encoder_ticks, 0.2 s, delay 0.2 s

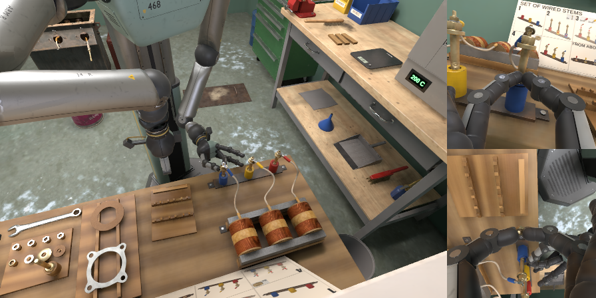R joints 85 44 -120 136 -68 -26 25, 298 -198 159, 0 0 -100, -89 46 0, 4, tips 0 -13 129, 23 83 142, 0 9 131, -23 82 143. L joints -11 -2 -62 50 67 45 130, 362 -34 64, 94 -28 19, -30 -95 10, 0, tips 0 9 143, 23 -90 138, 0 -5 147, -23 -91 138. Torso joints 894. Base. Camera 728 -372 762, -46 44 -77, 67 74 3
3014,2551,686,3595,1272,1748,2329,4,0,-13,129,23,83,142,0,9,131,-23,82,143,1927,2030,1340,2614,2805,2558,3531,0,0,9,143,23,-90,138,0,-5,147,-23,-91,138,894,0,0,2048

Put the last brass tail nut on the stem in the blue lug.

3048,2434,712,3539,1260,1822,2112,0,0,-4,124,23,78,145,0,-5,122,-23,78,145,1937,2029,1336,2617,2797,2546,3525,0,0,7,143,23,-90,138,0,-1,145,-23,-91,138,892,0,0,2048
